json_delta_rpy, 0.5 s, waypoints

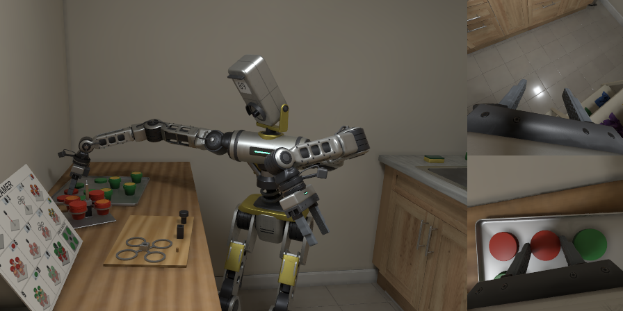R 265 -805 20, 20 -27 -94, -81 -59 0, 57. L 572 298 179, 11 58 -81, 98 -19 0, 72. Base. Camera 1516 439 607, -90 -36 -24, -38 92 4

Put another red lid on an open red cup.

{"right": {"position": {"x": 54.4, "y": 53.9, "z": 48.9}, "rotation": {"roll": 0.0, "pitch": 0.0, "yaw": 30.7}, "grip": 0.50}}
